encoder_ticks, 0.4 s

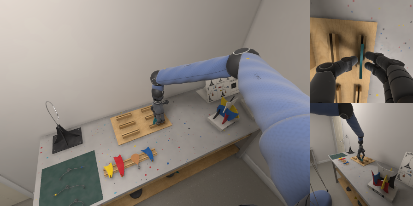R joints 83 32 -112 81 -64 -2 -50, 829 -230 76, -1 0 -100, -99 -17 1, 17, tips 0 -21 176, 15 18 178, -15 20 178. Torso joints 903. Base. Head -15 43. Camera 139 -28 923, 70 -19 -69, -26 -97 0
2990,2406,769,2967,1324,2023,1482,17,0,-21,176,15,18,178,-15,20,178,903,0,0,2048,1878,2538

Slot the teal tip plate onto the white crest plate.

2990,2407,769,2968,1325,2023,1482,5,0,-14,176,15,10,178,-15,13,178,903,0,0,2048,1878,2538
